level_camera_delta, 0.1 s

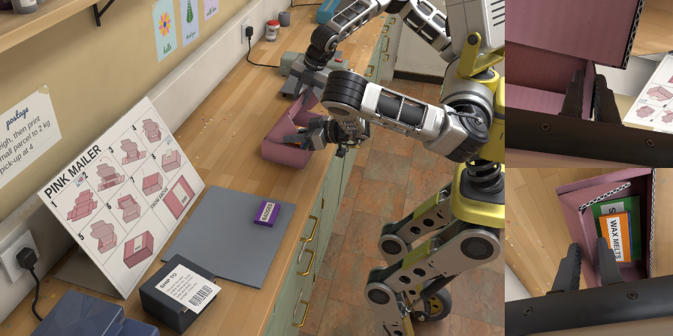R 146 714 1308, -26 96 11, 88 28 -38, 21. L 106 768 1173, -86 36 36, -38 1 -92, 13. Base. Camera 862, 0 60 80, 100 0 0

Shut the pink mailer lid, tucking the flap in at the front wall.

R501502501500500500499 L500500500500500500500
